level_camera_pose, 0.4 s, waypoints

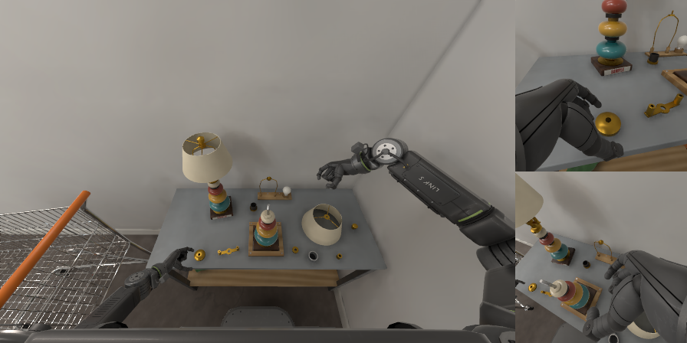R 211 448 350, -61 67 -43, -14 44 89, 30, tips 13 10 91, 13 69 91, 5 36 62, -8 34 55, -18 33 50. L -285 797 212, 65 76 10, 15 1 -99, 41, tips 13 -3 105, 12 -76 105, 6 -36 62, -8 -34 55, -18 -33 50. Base. Head 0 48. Camera 857, 0 74 67, 100 0 0
R553612337439567457486544589030t500500500i500500500m500500500r500500500l500500500 L429699303565576510515501401041t500500500i500500500m500500500r500500500l500500500 B500500500 E500500

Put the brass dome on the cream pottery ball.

R553612337439567457486544589031i500501500 L432709311565576510515501401041t500499500m500499499
